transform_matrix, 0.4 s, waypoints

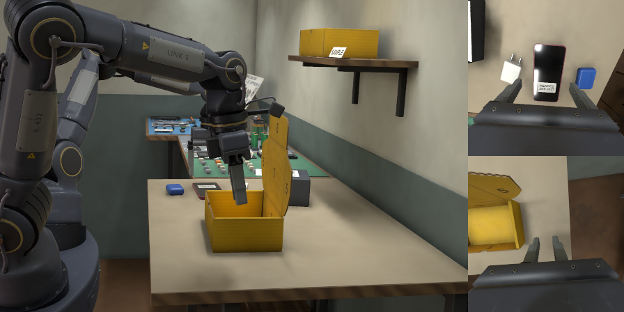R 447 -170 142, 17 -1 -98, -2 -100 1, 26. L 455 388 63, 0 -1 -100, -100 -5 0, 98. Base. Camera 287 -1143 404, 15 97 -19, 99 -14 3
right matrix: 0.984 -0.021 0.175 0.447 -0.019 -1.000 -0.009 -0.170 0.175 0.005 -0.985 0.142; gripper: 0.026
left matrix: 0.051 -0.999 0.000 0.455 -0.999 -0.051 -0.007 0.388 0.007 0.000 -1.000 0.063; gripper: 0.098
base: 0.000 0.000 0.000

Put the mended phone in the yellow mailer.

right matrix: 0.984 -0.021 0.175 0.447 -0.020 -1.000 -0.008 -0.170 0.175 0.005 -0.985 0.142
left matrix: 0.064 -0.998 -0.002 0.449 -0.998 -0.064 -0.007 0.385 0.007 0.002 -1.000 0.017; gripper: 0.082
